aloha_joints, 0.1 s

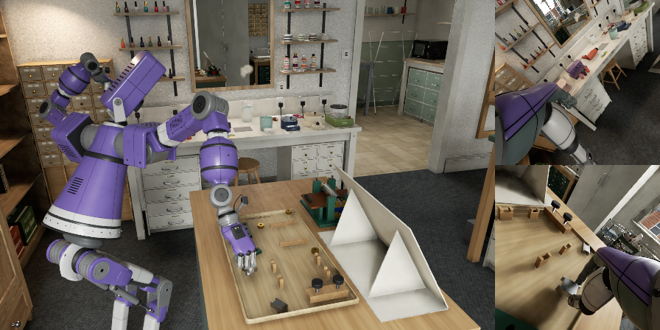R joints 22 129 -112 107 131 17 73, -83 -674 894, 0 0 -100, -46 -89 1, 8, tips 15 31 124, 15 64 125, 6 43 65, -10 42 57. L joints 146 78 -62 112 84 -114 47, 402 380 1205, 0 0 -100, -94 -34 0, 96, tips 15 12 123, 21 -106 124, 4 -106 125, -13 -107 122. Torso joints 374. Base. Camera -842 -1138 1580, 80 47 -37, 50 -87 -2
[2.549, 1.353, -1.089, 1.956, 1.474, -1.991, 0.824, 1.00, 0.015, 0.012, 0.123, 0.021, -0.106, 0.124, 0.004, -0.106, 0.125, -0.013, -0.107, 0.122, 0.376, 2.254, -1.947, 1.873, 2.285, 0.291, 1.275, 0.08, 0.015, 0.031, 0.124, 0.015, 0.064, 0.125, 0.006, 0.043, 0.065, -0.010, 0.042, 0.057, 0.374, 0.000, 0.000, 0.000]

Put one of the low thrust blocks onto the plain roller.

[2.549, 1.353, -1.089, 1.956, 1.474, -1.991, 0.825, 1.00, 0.015, 0.012, 0.123, 0.021, -0.106, 0.124, 0.004, -0.106, 0.125, -0.013, -0.107, 0.122, 0.457, 2.343, -1.971, 1.882, 2.193, 0.211, 1.300, 0.00, 0.021, 0.070, 0.103, 0.024, 0.023, 0.102, 0.006, 0.044, 0.063, -0.010, 0.043, 0.055, 0.374, 0.000, 0.000, 0.000]
